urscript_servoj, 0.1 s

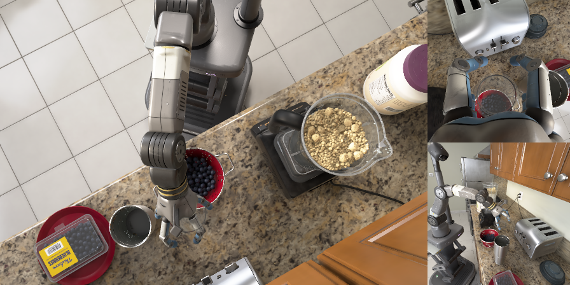R joints -11 22 72 17 42 113, 567 153 276, 64 33 -69, -15 -83 -53, 100, tips 0 -33 124, 34 0 123, 0 81 119, -83 0 118. Torso joints 225. Camera 466 172 1149, -12 -1 -99, -28 96 2
servoj([-0.1918, 0.3878, 1.2613, 0.3024, 0.7317, 1.9807])
rq_move(52)
set_thumb([0.000, -0.033, 0.124])
set_index([0.034, 0.000, 0.123])
set_middle([0.000, 0.081, 0.119])
set_ring([-0.083, 0.000, 0.118])
set_torso([0.225])

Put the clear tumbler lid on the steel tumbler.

servoj([-0.1308, 0.4620, 1.1155, 0.1791, 0.7740, 2.1295])
rq_move(82)
set_thumb([0.000, -0.033, 0.123])
set_index([0.033, 0.000, 0.123])
set_middle([0.000, 0.070, 0.123])
set_ring([-0.072, 0.001, 0.123])
